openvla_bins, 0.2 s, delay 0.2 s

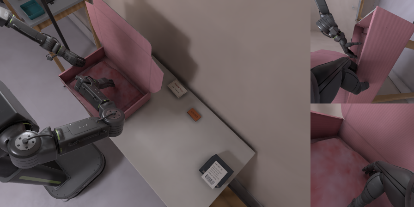R -296 -92 1209, -5 38 92, 74 -61 29, 81, tips 12 -11 103, 18 89 104, 3 89 105, -11 90 102, -23 87 86. L -443 -237 1248, 43 8 90, -68 -63 38, 9, tips 13 -28 104, 19 -49 107, 3 -50 106, -11 -51 103, -23 -51 92. Base. Camera 1140, 6 -40 -92

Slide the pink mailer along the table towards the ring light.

128 128 128 128 128 128 255 128 128 128 128 128 128 128 128 128 128 128 128 128 128 128 128 128 128 128 128 128 83 128 128 128 128 126 127 128 127 128 128 127 128 128 126 128 128 128 128
